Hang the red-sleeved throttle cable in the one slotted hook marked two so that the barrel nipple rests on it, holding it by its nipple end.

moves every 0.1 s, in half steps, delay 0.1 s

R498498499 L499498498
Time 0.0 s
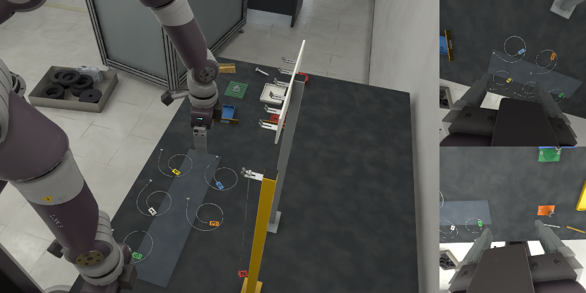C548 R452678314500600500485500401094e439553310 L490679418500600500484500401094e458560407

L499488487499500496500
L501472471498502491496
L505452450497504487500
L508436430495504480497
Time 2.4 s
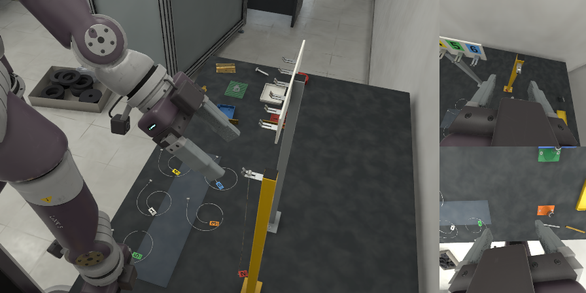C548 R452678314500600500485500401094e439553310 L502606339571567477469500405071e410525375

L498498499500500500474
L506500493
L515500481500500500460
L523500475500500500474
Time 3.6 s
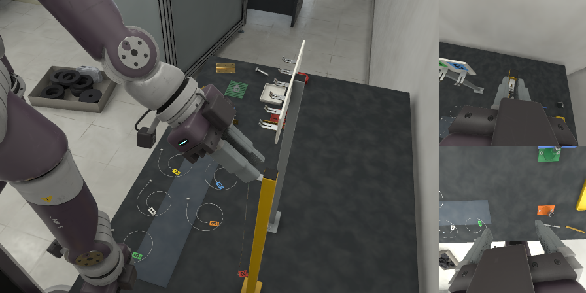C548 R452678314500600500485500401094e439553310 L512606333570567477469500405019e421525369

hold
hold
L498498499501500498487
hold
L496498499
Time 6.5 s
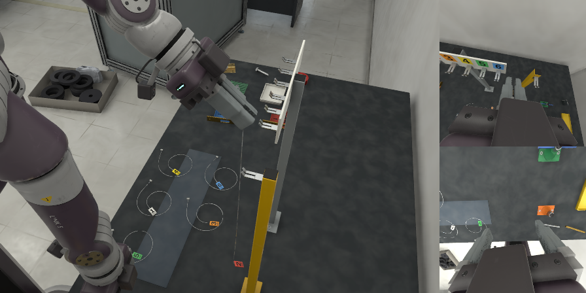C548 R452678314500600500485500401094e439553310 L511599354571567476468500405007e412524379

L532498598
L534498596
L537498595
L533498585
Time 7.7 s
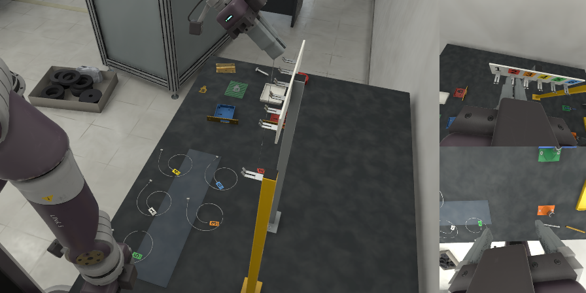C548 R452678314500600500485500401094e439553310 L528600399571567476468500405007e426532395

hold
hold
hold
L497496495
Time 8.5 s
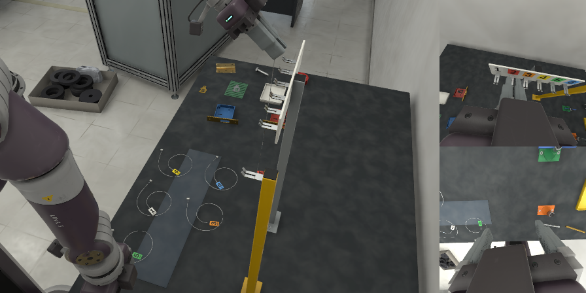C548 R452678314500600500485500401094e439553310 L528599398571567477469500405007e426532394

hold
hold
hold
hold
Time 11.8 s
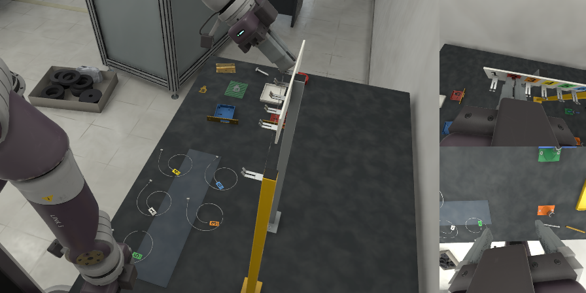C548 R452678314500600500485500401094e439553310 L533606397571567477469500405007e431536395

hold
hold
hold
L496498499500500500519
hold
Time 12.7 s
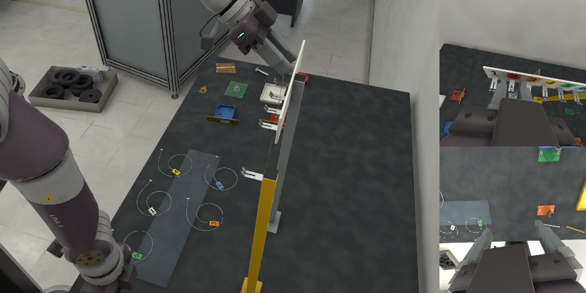C548 R452678314500600500485500401094e439553310 L533606397571567477469500405026e432537395

L481484503
L466480510
L453478512
L442478516
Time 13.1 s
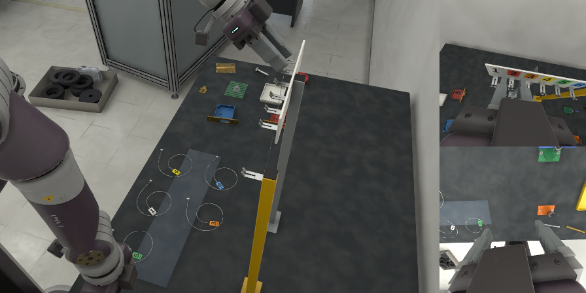C548 R452678314500600500485500401094e439553310 L530604398571567477469500405026e428535394

L440482515
L451488514
L466494510
L482498504
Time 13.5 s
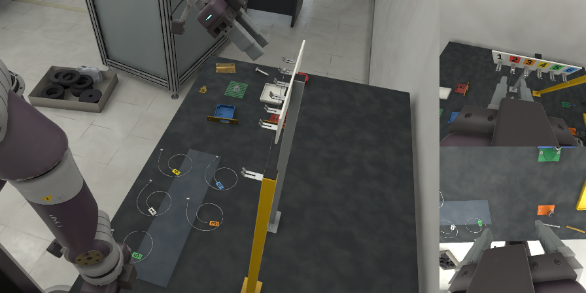C548 R452678314500600500485500401094e439553310 L519600401571566477469500405026e419531394

hold
hold
hold
hold
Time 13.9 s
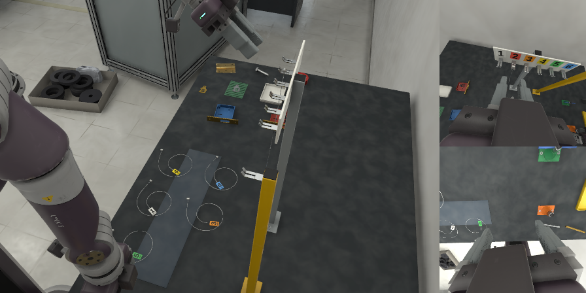C548 R452678314500600500485500401094e440553310 L517600402571567477469500405026e417531394

hold
L496496499
hold
L496498499
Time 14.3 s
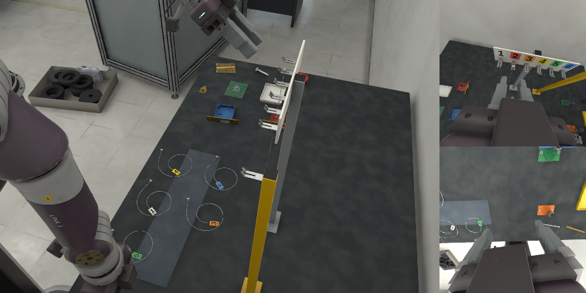C548 R452678314500600500485500401094e439553310 L517600402571567477469500405026e417530394

hold
hold
hold
hold
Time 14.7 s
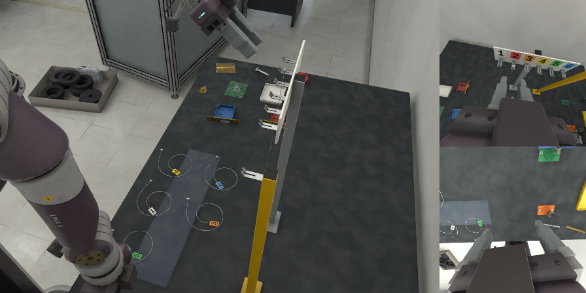C548 R452678314500600500485500401094e439553310 L517600402571567477469500405026e417530394

done
